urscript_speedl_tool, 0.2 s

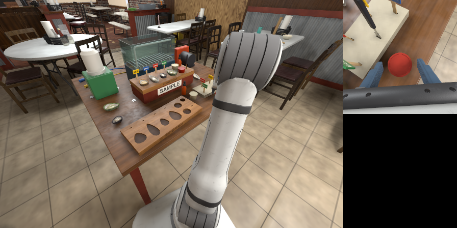R 299 447 681, 17 83 54, 95 0 -30, 70. Base. Camera 498, 0 68 74, 100 0 0

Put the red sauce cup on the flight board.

speedl(in_tool([-0.011, -0.002, 0.050, 0.00, 0.00, 0.00]), a=5)
rq_move(109)
set_base([0.000, 0.000, 0.00])
